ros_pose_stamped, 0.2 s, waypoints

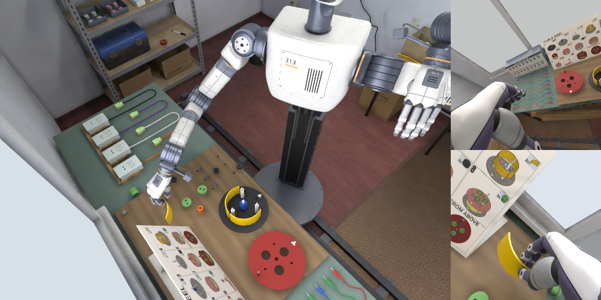R 584 -351 126, 0 0 -100, 96 -29 0, 0, tips 15 39 124, 23 54 125, 5 53 125, -10 41 58, -22 40 53. L 250 300 569, 0 0 -100, -100 0 0, 96, tips 15 12 123, 21 -106 124, 4 -106 125, -13 -107 122, -28 -104 102. Base. Camera 908 164 1177, -49 -32 -81, -46 89 -7
right_pose: {position: {x: 0.5844, y: -0.3512, z: 0.1259}, orientation: {x: 0.802, y: 0.597, z: 0.002, w: 0.002}}
right_gripper: {position: 0.0000}
right_thumb: {thumb_x: 0.0149, thumb_y: 0.0392, thumb_z: 0.1237}
right_index: {index_x: 0.0230, index_y: 0.0537, index_z: 0.1250}
right_middle: {middle_x: 0.0051, middle_y: 0.0527, middle_z: 0.1251}
right_ring: {ring_x: -0.0098, ring_y: 0.0407, ring_z: 0.0575}
right_little: {little_x: -0.0216, little_y: 0.0404, little_z: 0.0525}
left_pose: {position: {x: 0.2500, y: 0.2998, z: 0.5685}, orientation: {x: 0.707, y: -0.707, z: 0.000, w: 0.001}}
left_gripper: {position: 0.0960}
left_thumb: {thumb_x: 0.0151, thumb_y: 0.0120, thumb_z: 0.1231}
left_index: {index_x: 0.0211, index_y: -0.1057, index_z: 0.1242}
left_middle: {middle_x: 0.0040, middle_y: -0.1062, middle_z: 0.1253}
left_ring: {ring_x: -0.0125, ring_y: -0.1069, ring_z: 0.1215}
left_little: {little_x: -0.0281, little_y: -0.1044, little_z: 0.1022}
base: {forward: 0.0000, left: 0.0000, turn_left: 0.000}

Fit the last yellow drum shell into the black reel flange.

right_pose: {position: {x: 0.5392, y: -0.3192, z: 0.1389}, orientation: {x: 0.802, y: 0.597, z: 0.001, w: -0.002}}
right_thumb: {thumb_x: 0.0170, thumb_y: 0.0579, thumb_z: 0.1162}
right_index: {index_x: 0.0212, index_y: 0.0441, index_z: 0.1211}
right_middle: {middle_x: 0.0050, middle_y: 0.0430, middle_z: 0.1201}
right_ring: {ring_x: -0.0099, ring_y: 0.0408, ring_z: 0.0571}
right_little: {little_x: -0.0216, little_y: 0.0413, little_z: 0.0507}
left_pose: {position: {x: 0.2497, y: 0.3002, z: 0.5683}, orientation: {x: 0.707, y: -0.707, z: 0.000, w: 0.000}}
